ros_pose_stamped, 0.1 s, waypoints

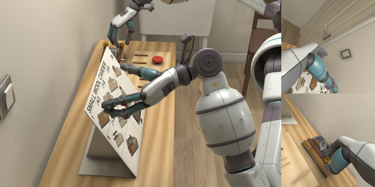R 877 6 110, 1 0 -100, 63 78 1, 30, tips 21 32 153, 33 83 154, 9 83 155. L 470 670 353, 98 13 -15, 18 -92 36, 119, tips 21 14 152, 30 -130 154, 6 -130 154. Base. Camera -31 1420 923, 41 -73 -55, -87 -50 0
right_pose: {position: {x: 0.8768, y: 0.0060, z: 0.1096}, orientation: {x: 0.333, y: 0.943, z: 0.003, w: 0.005}}
right_gripper: {position: 0.0304}
right_thumb: {thumb_x: 0.0210, thumb_y: 0.0325, thumb_z: 0.1531}
right_index: {index_x: 0.0335, index_y: 0.0832, index_z: 0.1544}
right_middle: {middle_x: 0.0090, middle_y: 0.0833, middle_z: 0.1546}
left_pose: {position: {x: 0.4699, y: 0.6703, z: 0.3532}, orientation: {x: 0.736, y: 0.189, z: 0.646, w: 0.076}}
left_gripper: {position: 0.1190}
left_thumb: {thumb_x: 0.0214, thumb_y: 0.0135, thumb_z: 0.1519}
left_index: {index_x: 0.0299, index_y: -0.1296, index_z: 0.1536}
left_middle: {middle_x: 0.0058, middle_y: -0.1301, middle_z: 0.1545}
base: {forward: 0.0000, left: 0.0000, turn_left: 0.000}

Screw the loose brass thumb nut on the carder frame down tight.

right_pose: {position: {x: 0.8793, y: 0.0058, z: 0.1095}, orientation: {x: 0.115, y: 0.993, z: 0.004, w: 0.002}}
right_gripper: {position: 0.0251}
right_thumb: {thumb_x: 0.0210, thumb_y: 0.0365, thumb_z: 0.1531}
right_index: {index_x: 0.0335, index_y: 0.0792, index_z: 0.1544}
right_middle: {middle_x: 0.0090, middle_y: 0.0783, middle_z: 0.1546}
left_pose: {position: {x: 0.4699, y: 0.6707, z: 0.3529}, orientation: {x: 0.735, y: 0.190, z: 0.646, w: 0.076}}
base: {forward: 0.0002, left: 0.0000, turn_left: 0.000}
